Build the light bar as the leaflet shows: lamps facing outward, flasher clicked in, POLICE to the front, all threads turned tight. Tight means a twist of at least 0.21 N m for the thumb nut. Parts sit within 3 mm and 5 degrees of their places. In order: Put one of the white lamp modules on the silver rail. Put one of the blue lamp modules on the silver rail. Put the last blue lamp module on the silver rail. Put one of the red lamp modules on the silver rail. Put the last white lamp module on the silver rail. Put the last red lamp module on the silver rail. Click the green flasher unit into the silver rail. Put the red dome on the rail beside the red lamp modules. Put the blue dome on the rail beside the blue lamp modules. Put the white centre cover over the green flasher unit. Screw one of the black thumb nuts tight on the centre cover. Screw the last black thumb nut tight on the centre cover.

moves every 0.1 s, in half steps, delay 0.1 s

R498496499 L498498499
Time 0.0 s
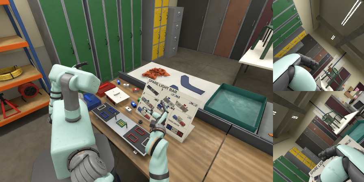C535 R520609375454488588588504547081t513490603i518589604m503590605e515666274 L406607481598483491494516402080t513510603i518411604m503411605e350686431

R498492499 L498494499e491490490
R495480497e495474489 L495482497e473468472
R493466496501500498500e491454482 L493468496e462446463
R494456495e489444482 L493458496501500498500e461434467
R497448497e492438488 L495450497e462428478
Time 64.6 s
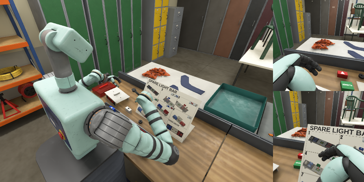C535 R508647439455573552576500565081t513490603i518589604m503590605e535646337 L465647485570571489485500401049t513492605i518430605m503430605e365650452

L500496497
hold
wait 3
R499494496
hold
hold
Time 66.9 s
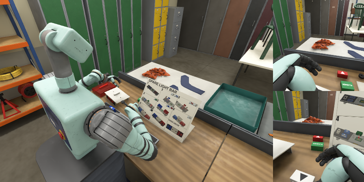C535 R488685457455573552575499566053t512507605i518572605m503572605e514659348 L465647485570571489485500401049t513492605i518430605m503430605e365650452

hold
hold
R493510510t500504500i500495500m500495500
R482522519
R480528519t500504500i500495500m500495500
R481530518t500504500i500495500m500495500
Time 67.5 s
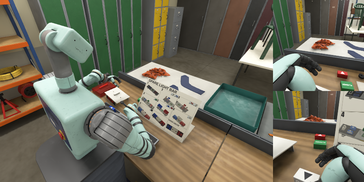C535 R485689461455573552575500566045t512510605i518567605m504567605e510660351 L465647485570571489485500401049t513492605i518430605m503430605e365650452

R487526512499502501500t500504500i500495500m500495500
R493518507t500504500i500495500m500495500
R497508500500500500500t500504500i500495500m500495500
Rt500504500i500495500m500495500
Rt500505500i500495500m500495500
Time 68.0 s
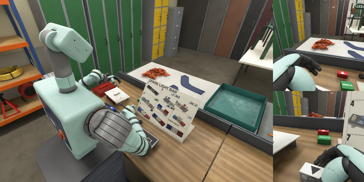C535 R483694463455573552576500565032t513516605i518560605m504560605e507660354 L465647485570571489485500401049t513492605i518430605m503430605e365650452

Rt500505500i500494500m500495500
Rt500505500i500494500m500495500
Rt500505500i500494500m500495500
Rt500502500i500498500m500499500
Rt500507498i500496498m500499499
Rt501512497i500494498m500498499
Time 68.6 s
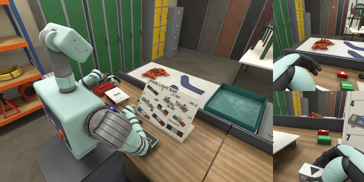C535 R483694463455573552576500565024t513519605i518554606m504555606e507660354 L465647485570571489485500401049t513492605i518430605m503430605e365650452

Rt501515496i500492497m500497498
R500494497t501513497
R500474497t501514497i499490497m500495498
R502450496500498500500e518490502
R508430482500490500500e545482493
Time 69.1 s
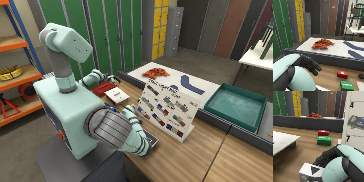C535 R483689463455573551575500566022t512520605i518554605m503555605e509659354 L465647485570571489485500401049t513492605i518430605m503430605e365650452

R515420464500478500500e569474479
R521436447500470500500e584464467
R527456439500464500500
R527474436500460500500
R527486436501460501500
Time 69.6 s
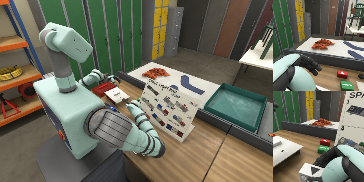C535 R488675451444573539557500582022t512520605i518554605m503555605e531649345 L465647485570571489485500401049t513492605i518430605m503430605e365650452

R527492436499460501500
R524496436499460501500
R524496436499462501500
R527496436500462500500
R527498436500460500500
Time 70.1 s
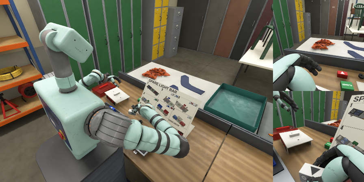C535 R495674431434573514521500598022t512520605i518554605m503555605e549627337 L465647485570571489485500401049t513492605i518430605m503430605e365650452

R530498439499462501500
R533496442499464501500
R524494438501462501500
R523496437501460501500
R524496436500460500500
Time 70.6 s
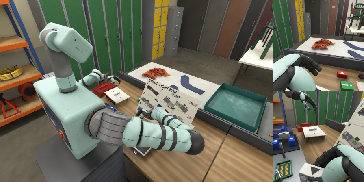C535 R502674415432573492489500599022t512520605i518554605m503555605e553620328 L465647485570571489485500401049t513492605i518430605m503430605e365650452

R524496436500462500500
R524498438499462501500
R523500440499462501500
R523500437500462500500
R523500437500460500500t503514496m500496499
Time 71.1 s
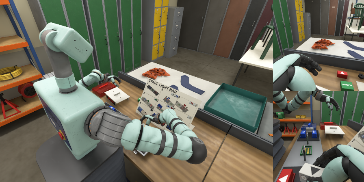C535 R509674396440573467452500588022t512520605i518554605m503555605e553619323 L465647485570571489485500401049t513492605i518430605m503430605e365650452

R522502438500462500500e504486502
R520504445499466499500
R517506454499472499500
R511512468499480501500
R508514482499488501500
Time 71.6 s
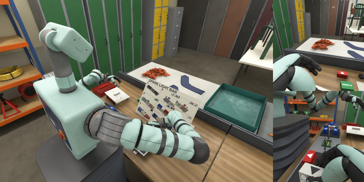C535 R514676383451573452430500571021t513520604i518554605m503555605e553617322 L465647485570571489485500401049t513492605i518430605m503430605e365650452

R503510492
hold
hold
Rt500514497
hold
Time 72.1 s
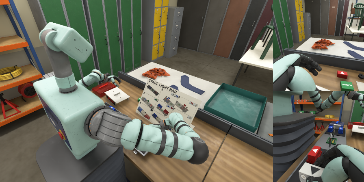C535 R515678381453573450428500569021t513520604i518554605m503555605e553618323 L465647485570571489485500401049t513492605i518430605m503430605e365650452

hold
hold
hold
R497498500
hold
hold
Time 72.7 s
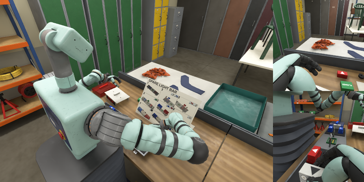C535 R515678382453573450428500569022t512520605i518554605m503555605e553618323 L465647485570571489485500401049t513492605i518430605m503430605e365650452

hold
R499498499501500499500
R500502497500502497500
R500504497
R499506499
R499506499
R499506499
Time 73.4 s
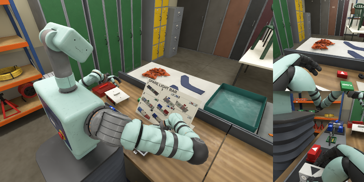C535 R515680381453573451428501570022t512520605i518554605m503555605e553618323 L465647485570571489485500401049t513492605i518430605m503430605e365650452

R499506499
R499506499
R499506499
R499508499
hold
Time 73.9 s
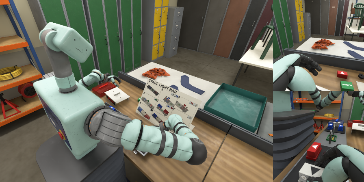C535 R515683381453573450428501570022t512520605i518554605m503555605e552620323 L465647485570571489485500401049t513492605i518430605m503430605e365650452

R500500500
hold
R499498499
hold
Rt501507499i500495499m500498500
R499496499t501500500i500500501m500499500
R499492499t500499500i500501500m500501500
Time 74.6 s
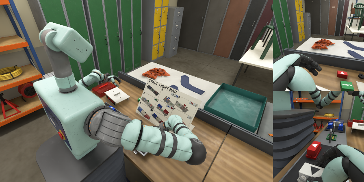C535 R515683382453573450428501570023t513520605i518555606m503555606e552620324 L465647485570571489485500401049t513492605i518430605m503430605e365650452

R499492499t500499500i500502500m500502500
R499486499t500498499i500502499m500503499
R499476499t500497500i500503500m500503500
R499468499t500493500i500509500m500508500
R499462499t500490500i500513500m500512500
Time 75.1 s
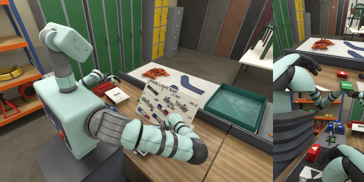C535 R515678382453573451428501570032t512515605i518559606m503560605e553617323 L465647485570571489485500401049t513492605i518430605m503430605e365650452

R509460497500504500500t500493500
R526460492500510500500
R550462486500516500500
R573464481499524501500
R588464477500528503500
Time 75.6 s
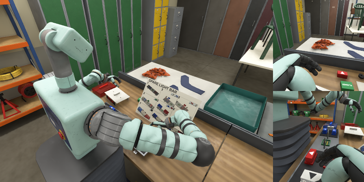C535 R525668379447573457437501578049t512509605i518570606m503570605e555610315 L465647485570571489485500401049t513492605i518430605m503430605e365650452

R593466476500530503500e497482462
R593468479499530501500e487514460
R591468477500530500500e483542467
R593468476500530500500e481544474
R591470474499530501500e485542490
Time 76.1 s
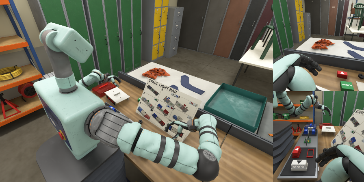C535 R551659374436572474462500593049t512508605i518570606m503570605e551613305 L465647485570571489485500401049t513492605i518430605m503430605e365650452

R590470476499530501500e489534502
R591468477499530501500e495522513
R591468477499530501500e502512523
R587470478500530500500e508502529
R578472481499528499500e512490530
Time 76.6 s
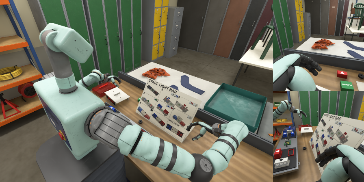C535 R577651368430571494491500600049t512508605i518570606m503570605e551618309 L465647485570571490485500401049t513492605i518430605m503430605e365650452

R567476484499522499500e513484534
R551480487500518500500e513488534
R536484494500512500500e508490531
R518490496499506499500e506494521
R506494497
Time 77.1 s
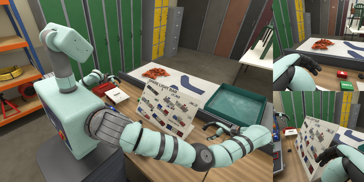C535 R590647365430571504506500600049t512508605i518570606m503570605e553615316 L465647485570571490485500401049t513492605i518430605m503430605e365650452

hold
R497498500500500500500
hold
hold
R496502501 L497504500
